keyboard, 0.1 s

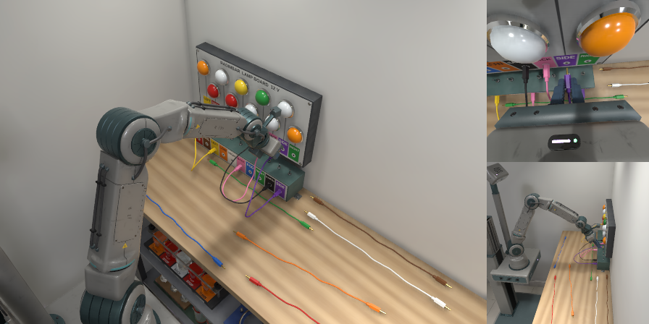R 100 794 903, 40 82 41, 73 -1 -69, 12. Base. Camera 960, 1 68 74, 100 -1 0

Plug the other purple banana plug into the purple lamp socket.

> x12
